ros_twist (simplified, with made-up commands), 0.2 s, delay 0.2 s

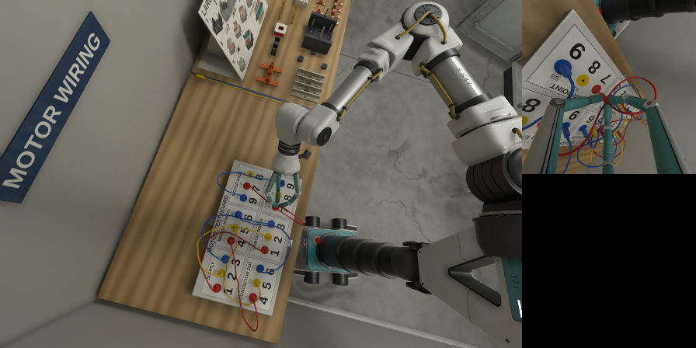R 425 -159 97, -5 64 -76, -6 76 65, 10, tips 0 -20 200, 8 1 197, -7 1 197. Base. Camera 565 -60 847, -10 -25 -96, -99 -7 12

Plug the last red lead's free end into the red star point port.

twist: {linear: {x: -0.001, y: -0.001, z: -0.021}, angular: {x: 0.22, y: 0.06, z: 0.00}}
gripper: {position: 0.010}
thumb: {thumb_x: 0.000, thumb_y: 0.000, thumb_z: 0.000}
index: {index_x: 0.000, index_y: 0.000, index_z: 0.000}
middle: {middle_x: 0.000, middle_y: 0.000, middle_z: 0.000}
cmd_vel: {linear: {x: 0.000, y: 0.000}, angular: {z: 0.00}}
